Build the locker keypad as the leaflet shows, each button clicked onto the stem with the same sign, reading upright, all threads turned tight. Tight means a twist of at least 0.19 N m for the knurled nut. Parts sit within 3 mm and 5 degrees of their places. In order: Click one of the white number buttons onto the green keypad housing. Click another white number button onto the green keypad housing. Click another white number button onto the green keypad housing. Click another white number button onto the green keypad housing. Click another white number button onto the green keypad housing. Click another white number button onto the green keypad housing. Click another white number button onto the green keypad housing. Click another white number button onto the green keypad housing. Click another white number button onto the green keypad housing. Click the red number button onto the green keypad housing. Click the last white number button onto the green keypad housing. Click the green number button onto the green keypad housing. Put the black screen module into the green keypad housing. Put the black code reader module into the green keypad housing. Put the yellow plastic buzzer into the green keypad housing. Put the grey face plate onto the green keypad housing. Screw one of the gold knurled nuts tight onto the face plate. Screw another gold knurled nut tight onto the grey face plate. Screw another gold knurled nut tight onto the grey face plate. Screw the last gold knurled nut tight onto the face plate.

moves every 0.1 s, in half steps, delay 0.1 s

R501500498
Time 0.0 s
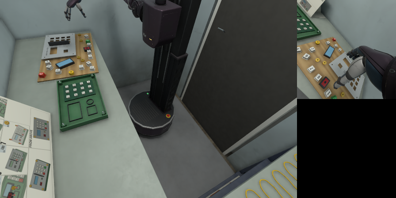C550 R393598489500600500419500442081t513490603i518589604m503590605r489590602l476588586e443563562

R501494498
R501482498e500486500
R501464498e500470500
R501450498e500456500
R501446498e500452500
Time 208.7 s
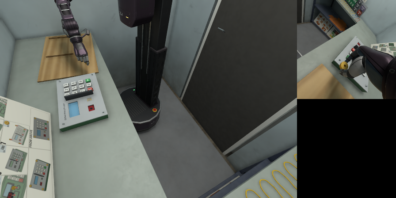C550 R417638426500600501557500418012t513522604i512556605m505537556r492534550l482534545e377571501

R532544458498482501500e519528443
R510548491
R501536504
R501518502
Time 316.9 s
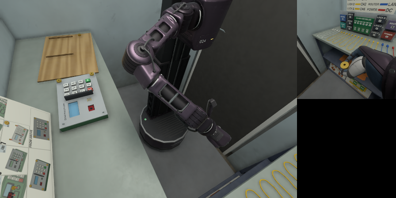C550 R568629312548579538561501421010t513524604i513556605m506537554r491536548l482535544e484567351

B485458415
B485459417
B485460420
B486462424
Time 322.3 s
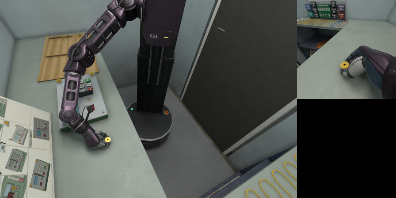C550 R462660318558578523537500407010t513523604i513555605m506537554r491536548l482535544e432596387

Rm500500501
Rl500500501
hold
Ri501494499
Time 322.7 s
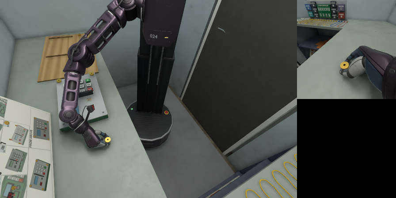C550 R462660318558578523537500407010t513523605i513555605m506537555r491536549l482535544e432596387

Rt500503499i500497499
Rt500499500i500501500l500500499
Rt500497500i500502500
Rt500495500i500504500
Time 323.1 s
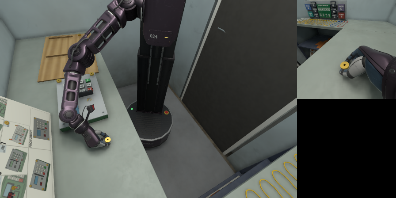C550 R462660318558578523537500407012t513522605i513557605m506537555r491536549l481535544e432596387

Rt500491500i500508500m500500502r500500502l501499502
Ri500506500m500500505r500499504
Rt500496500r500500503l500499502
Rm499500505r500500502l501498503
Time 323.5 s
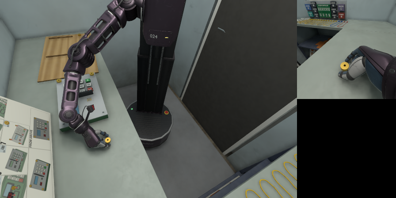C550 R462660318558578523537500407023t513514605i513564605m506537559r491535552l482534546e432596387

R502496501497498505500r500500502
R503494503495496512500l501499502
R505490503491490521500m500500501l500500501
R505490503485486529500r500500501
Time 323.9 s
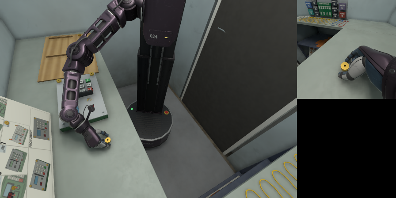C550 R462659318552582523540500408024t513514605i513564605m505537562r491535554l482532548e429594387

R509492502481482536500l500500501
R507494504478480539500r500499501
R509496504476480542500
R507498504476480540500l500501501
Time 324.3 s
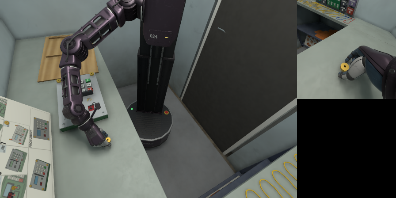C550 R463659318527595515551499414023t513514605i513564605m505537562r491534555l482532549e425587388

R509500504477482537500
R507500504478482533500e493462490
R507500504482486524500
R505500505488490516500
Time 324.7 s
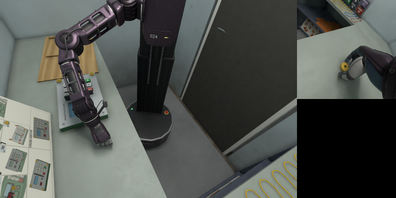C550 R463659318504600503561500421023t513514605i513564605m505537562r491534555l482533550e424581386

R503500503494496508500
R503498503497498503500
hold
hold
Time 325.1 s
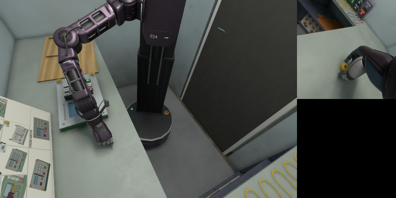C550 R463659318501600500563499422023t513514605i513564605m505537562r491534555l482533550e423580386

hold
R500500500501500502500
R498502499
R498500499501500502500
hold
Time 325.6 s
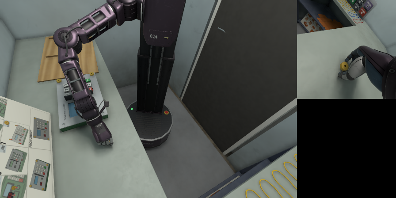C550 R463660318500600500563500422023t513514605i513564605m505537562r491534555l482533550e424580386

R502498501
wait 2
Rt500505500i500495500
hold
Rt500505500i500495500
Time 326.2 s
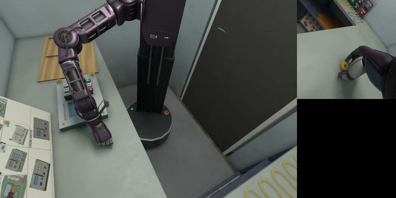C550 R462660318500600500563500422020t513516605i513562605m505537562r491534555l482533550e424580386

Rt500504500i500495500
Rt500504500i500495500
Rt500504500i500495500
Rt499505500i500495500
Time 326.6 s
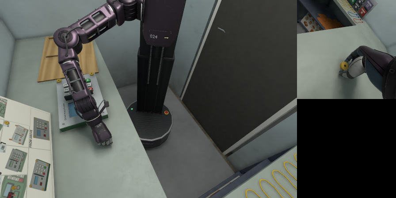C550 R463660318500600500563500422014t513520605i513557605m505537562r491534555l482533550e424580386

Rt499503499i500496499
Rt500506498i501494498m500500498r500500498l500500498
Rm500500497
R502484501t501508498i501493498r500500497l501500498
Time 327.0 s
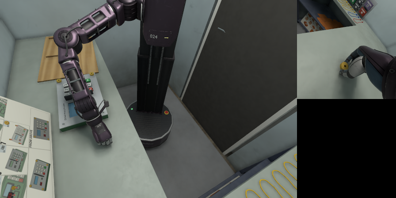C550 R462660318500600500563500422012t512522604i513555605m505537561r491534554l482533549e424580386

R502456501m500500497l501500498
R502420506500502500500m500500497r500500498
R497388513500506500500r500500498l500500498e465430522
R490394538500520500500e453440546
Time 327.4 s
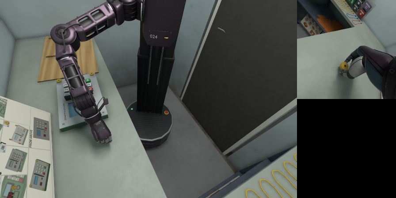C550 R462650318500600500562500422011t512522604i513555605m505537558r492534552l482533547e420572388

R481428572502538499500e444468574
R472468599502554499500
R468488609500560500500
R466498609498564501500t502507499m500500499r500501499l500501499
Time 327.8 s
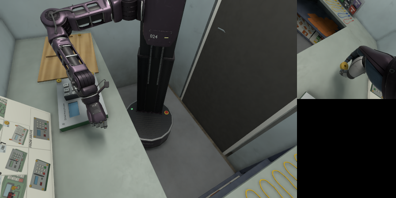C550 R458638332500600501539501408011t512522604i513555605m505537557r492534551l482533546e409568404

R467506607500562500500
R475522590500552500500
R487542551500530500500
R497554519
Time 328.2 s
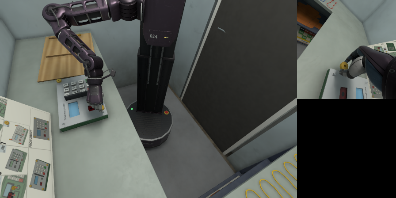C550 R452640351500600500503500400011t513522604i513555605m505537556r492535550l482534545e405571417

R501542502
R502524499
hold
hold
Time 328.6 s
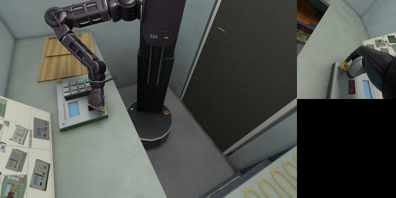C550 R452647352500600500501500400011t513522604i513555605m505537556r492535550l482534545e406573416

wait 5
R502500499
hold
hold
hold
R501498498501500502500
R501498496
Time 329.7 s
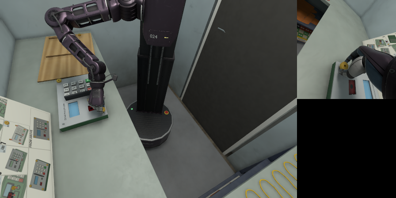C550 R452647352500600500501500400011t513522604i513555605m505537556r492535550l482534545e406573415

R501500496
R501502498501500502500
R502504499
R502506499
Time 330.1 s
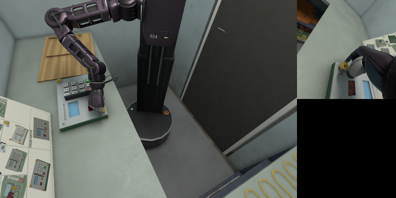C550 R452647351498600501501501400011t513522604i513555605m505537556r492535550l482534545e406574415

R502508501
R502510501
R502508501
R502506499
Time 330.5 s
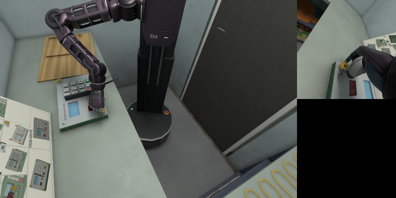C550 R452649351498600501501501400011t513522604i513555605m505537556r492535550l482534545e406574414

R502502499
hold
hold
R520500519506500490500t500504499i500497499
R532500535512500484500t501500500i500499500
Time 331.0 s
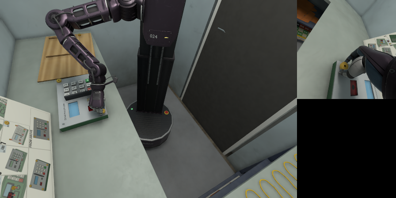C550 R452650351499600501501501400011t513522605i513555605m505537556r492535550l482534545e406575414

R516502529510500491500t500496500i501500500
R482500511504500507500t500493501i501499500
R457500504501500518500i500500499e494484508
R447500502500502521500
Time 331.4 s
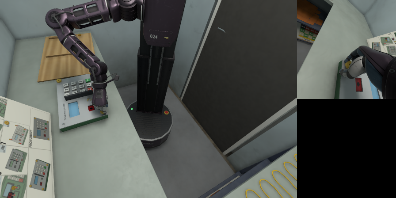C550 R454650355502600505502505400017t514519605i515562606m505537556r492535550l482534545e406574415

R458502474488502516500t500499500i499493499
R484502449476500505500i499490499
R521500455479500493500i500497500m500500502r500500502l500500501
R541498484492500486500t499500500i499501500m500500504r500499504l500499502
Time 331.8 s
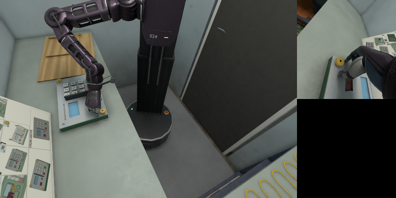C550 R446650350494600498501498400017t513518605i513559605m505537556r492535550l482534545e406574415

R549498499499500482500i500502500m500500502l501498503
R552498500500500479500t506503500m500500502r500500502l501499502
R540498526513500486500t510507500m500500502r500500501
R519498553524500495500t511511499l500500501
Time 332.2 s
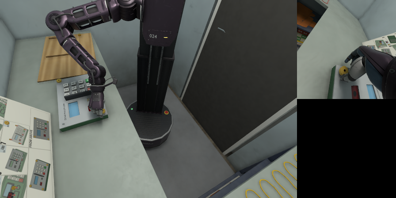C550 R455650348506600495501495400024t509511605i513560605m505536559r492534553l482532548e407576413

R486500547521500507500t503505499m500500502r500500501l500500501
R464500518506500515500t500501500r500500501l500500501
R455500502502498520500t498499500m500500501r500500501l500500501
R448500500500500523500m500500501
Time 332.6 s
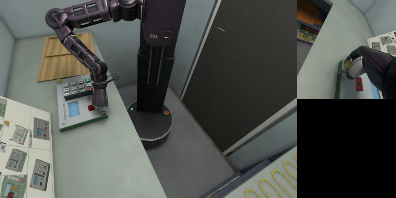C550 R454650355501600505502505400018t514520604i515564606m505536561r492534555l482533549e406574415

R460502476489502513500
R486500448476500505500i499491499e508510483
R521500455479500493500i499497500e508510477
R540498481492500486500i500499500
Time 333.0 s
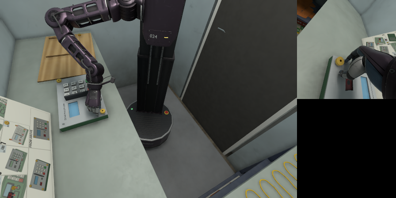C550 R447650349494600496501496400016t513519604i512559605m505536562r492534555l482532549e406574414

R549500499498500480500i500501500l500500501
R552498502500498479500t506502501
R543498528511500487500t511506501
R521498552524500495500t511511501
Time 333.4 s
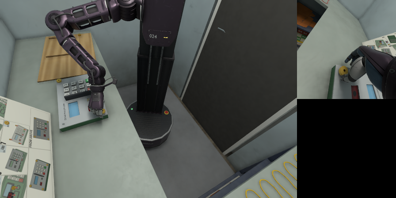C550 R455650349506600495501495400024t508512604i512560605m505536562r492534555l482532550e407576413

R486500546521500507500t504505500
R464500518508500514500t499501500
R454500505502500520500t498499500
R448500500500500523500
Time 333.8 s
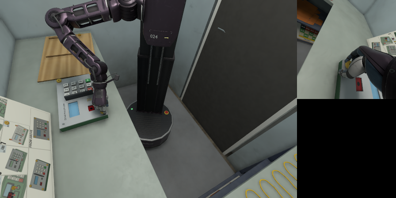C550 R454650355501600505502505400018t514520605i514565606m505536562r492534555l482532550e406573415

R462502475489500513500t499499500i499492500
R487500447476500505500i500490500
R520500453479500493500i500497500
R541500482492500486500i500500499
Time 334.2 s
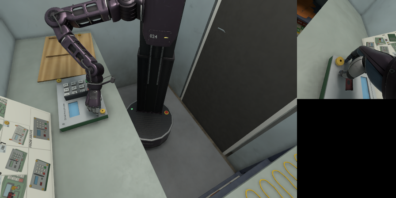C550 R447650349494600496501496400016t513519605i513559606m505536562r492534555l482532550e406575414

R549498497497500480500i500501500e505504488
R552498502498500480500t506502500i500501500
R540498526513500486500t511506500
R521498552526500495500t511511500
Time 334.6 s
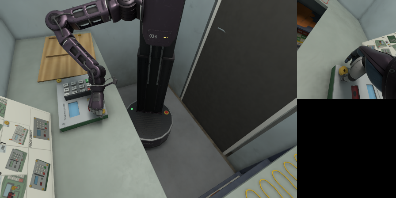C550 R454650348504600494501494400026t505510604i513560605m505536562r492534555l482532550e407575413

R486500546521500507500t503505500
R464500518506498515500t499501500
R454500505502498520500t498499500
R448500500500502521500
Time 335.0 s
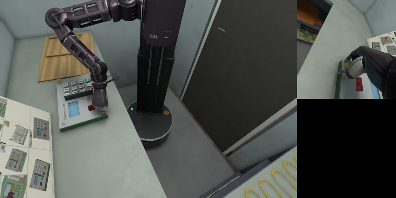C550 R454650355501600505502505400018t514519605i514564606m505536562r492534555l482532550e406573415

R462502475489502513500
R487500447476500505500i499491499
R521498455480500495500i500497500
R541498482492500486500i500499500
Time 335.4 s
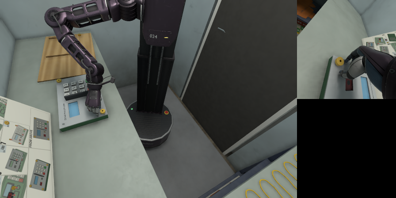C550 R447650350494600498501499400017t513519604i513560605m505536562r492534555l482532550e406574415

R549500499499500482500i500501500
R552498500498500480500e504502486
R540498526511500487500t511506501
R519498553524500495500t511511500
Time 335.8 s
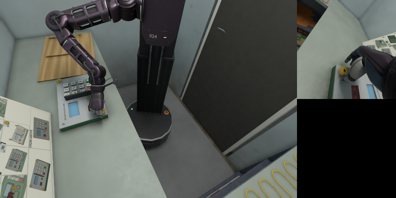C550 R455650349506600495501495400024t508512605i513560605m505536562r492534555l482532550e407575412

R486502547521500507500t504505500
R464500518508498514500t499501500
R453500503501498518500
R448500500502502520500t498499500
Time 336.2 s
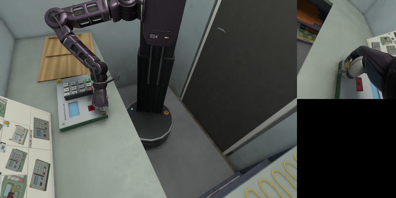C550 R454650355503600505502505400017t515520605i514562606m505536562r492534555l482532550e406573414

R462502475489502513500i499492499
R487500447474500505500i500491499
R520498453480500495500i500497500
R541498482492500486500i500500501
